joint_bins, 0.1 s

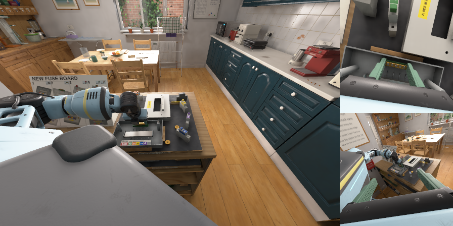R joints 69 52 -10 127 -57 70 -15, 355 -157 417, 7 96 -27, 100 -8 -2, 110. L joints 59 80 -54 123 -124 79 81, 414 444 53, 27 21 -94, 60 -80 -1, 55. Torso joints 465. Base. Head 35 42. Camera 144 48 530, 61 42 -67, 57 -82 0

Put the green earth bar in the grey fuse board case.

128 128 128 128 128 128 128 255 128 128 128 128 128 128 128 106 128 128 128 128 128 128
